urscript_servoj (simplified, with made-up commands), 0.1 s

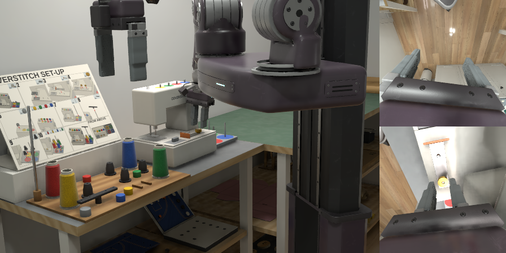R joints 101 62 35 45 8 33 35, -23 -685 125, 6 -8 -99, 61 -79 10, 32. L joints -1 13 -2 125 0 44 25, 373 180 433, 0 0 -100, -40 92 0, 94. Torso joints 940. Base. Camera 499 1075 537, -26 -94 -23, -96 27 -3
right: servoj([1.7700, 1.0861, 0.6116, 0.7933, 0.1354, 0.5819, 0.6032])
right: rq_move(169)
left: servoj([-0.0197, 0.2306, -0.0379, 2.1834, -0.0011, 0.7666, 0.4284])
left: rq_move(0)
set_torso([0.940])
set_base([0.000, 0.000, 0.0000])

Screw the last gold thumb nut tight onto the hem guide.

right: servoj([1.7456, 0.9586, 0.7048, 0.9029, 0.1557, 0.5111, 0.5525])
right: rq_move(153)
left: servoj([-0.0193, 0.2310, -0.0380, 2.1829, -0.0004, 0.7670, 0.4275])
